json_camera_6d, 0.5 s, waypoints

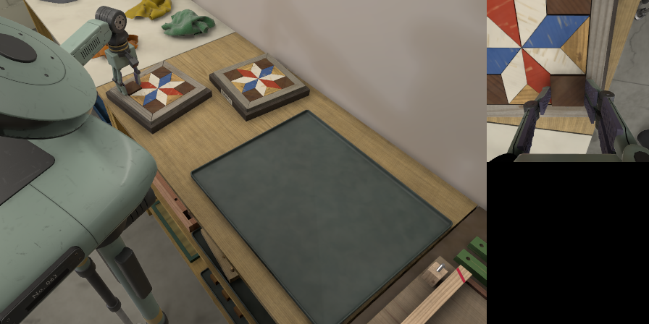R -403 -275 1323, 0 65 76, -69 55 -47, 54. Base. Camera 882, -1 -65 -76
{"arm": {"position": [-0.403, -0.275, 1.323], "rotation": [0.721, 0.526, -0.451, -0.693, 0.550, -0.467], "gripper": 0.054}, "base": [0.000, 0.000, 0.000]}

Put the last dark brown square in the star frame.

{"arm": {"position": [-0.403, -0.278, 1.320], "rotation": [0.721, 0.526, -0.451, -0.693, 0.550, -0.467], "gripper": 0.069}, "base": [0.000, 0.000, 0.000]}
